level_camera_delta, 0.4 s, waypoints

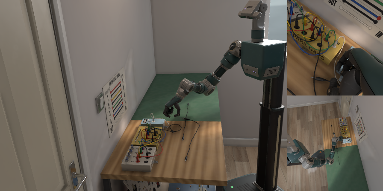R 118 763 1632, -1 98 -22, -100 -1 -2, 10, tips 18 29 106, 18 65 108, 6 44 74, -10 40 66, -22 40 59. Base. Camera 851, -3 34 94, 100 8 0

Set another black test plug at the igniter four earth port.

R506523513485509500500t501499501i500500500m500500501r500500500l500500499 B500500500
